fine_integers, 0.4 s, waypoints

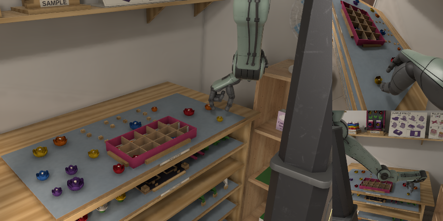R 405 -474 928, 0 0 -100, 87 49 1, 24, tips 19 26 149, 20 86 150, 7 52 90, -13 48 79. Base. Camera -256 697 1506, 59 -70 -41, -77 -64 0
40461,-47374,92834,15884,27096,84,2406,1915,2600,14851,1997,8604,15006,748,5227,8972,-1318,4850,7940,0,0,0

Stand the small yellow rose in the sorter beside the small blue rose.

39990,-46896,88391,15963,27047,-40,2427,1929,2575,14854,1972,8626,15001,737,5215,8968,-1316,4850,7950,16,0,1
